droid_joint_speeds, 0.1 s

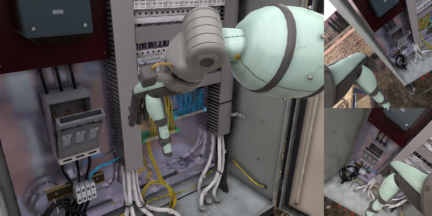R joints 148 20 -101 87 -77 84 -115, 500 -26 1435, 11 0 -99, 99 1 11, 96, tips 15 -12 123, 21 106 124, 4 106 125, -13 107 122. L joints -21 138 78 78 110 -104 35, 428 272 1537, 0 0 -100, -100 0 0, 96, tips 15 12 123, 21 -106 124, 4 -106 125, -13 -107 122. Torso joints 461. Camera 104 193 1664, 79 -49 -37, -54 -84 -3

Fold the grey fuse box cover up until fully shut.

[-0.16, -0.36, -0.24, -0.15, -0.16, -0.44, 0.22, 0.00, 0.000, 0.000, 0.000, 0.000, 0.000, 0.000, 0.000, 0.000, 0.000, 0.000, 0.000, 0.000, 0.00, -0.01, 0.00, 0.05, 0.00, 0.01, 0.03, 0.00, 0.000, 0.000, 0.000, 0.000, 0.000, 0.000, 0.000, 0.000, 0.000, 0.000, 0.000, 0.000, 0.008]
